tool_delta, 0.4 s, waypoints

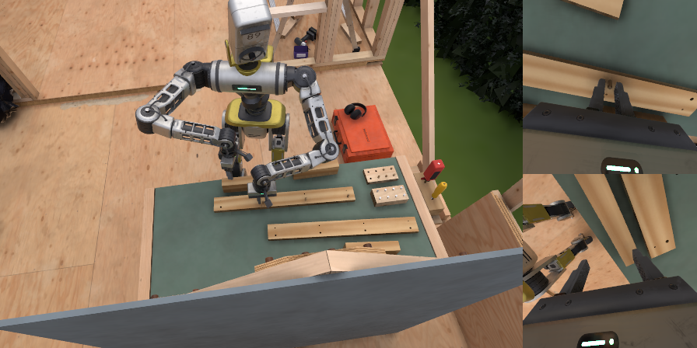R -166 1186 755, 0 100 0, -21 0 -98, 78. L -43 1253 635, 0 100 0, -100 0 -8, 18. Base. Camera 1317, -3 85 52, 100 4 0

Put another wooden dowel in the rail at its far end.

L500500475 B500500500
